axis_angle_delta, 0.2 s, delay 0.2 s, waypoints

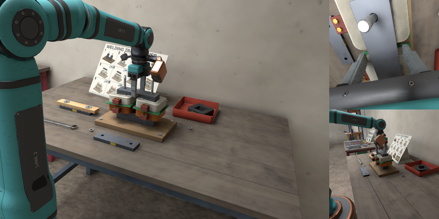R 606 68 160, -1 0 -100, 99 16 -1, 68. Camera -224 -523 520, 81 44 -39, 51 -86 8

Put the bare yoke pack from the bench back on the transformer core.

position: 0.0 0.0 2.2; rotation: -0.35 -0.71 -0.61 0.8
